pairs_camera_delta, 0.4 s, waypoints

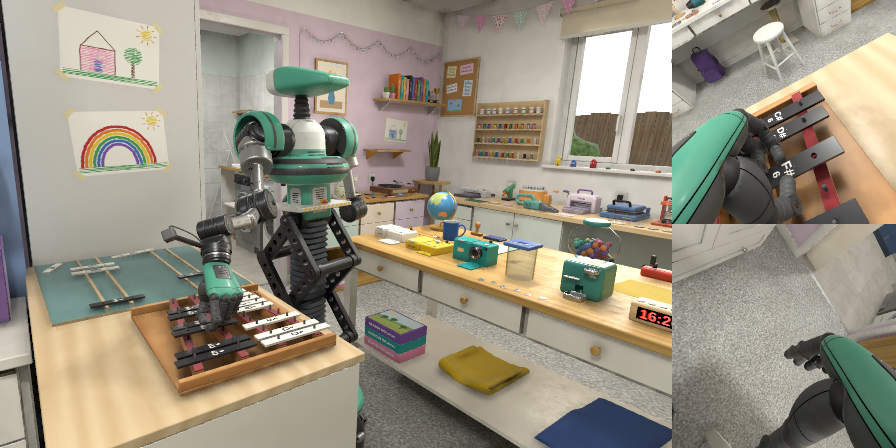R -205 -39 2036, 24 96 15, -75 9 66, 96, tips 15 -12 123, 21 106 124, 4 106 125, -13 107 122, -28 104 102. L -265 215 862, -23 97 5, -58 -18 79, 8, tips 18 -30 107, 18 -61 109, 7 -45 63, -10 -43 56, -22 -42 51. Base. Camera 442, 3 -98 -20

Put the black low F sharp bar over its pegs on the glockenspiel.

R: position x=+0 y=+0 z=+0 thumb thumb_x=+0 thumb_y=+0 thumb_z=+0 | L: position x=+0 y=+10 z=+2 rotation rx=-0.1 ry=+0.0 rz=+0.0 grip=-8 thumb thumb_x=+0 thumb_y=-8 thumb_z=-5 index index_x=+2 index_y=+10 index_z=-5 middle middle_x=+0 middle_y=+0 middle_z=+0 ring ring_x=+0 ring_y=+0 ring_z=+0 little little_x=+0 little_y=+0 little_z=+0 | base forward=+0 left=+0 turn_left=+0.0
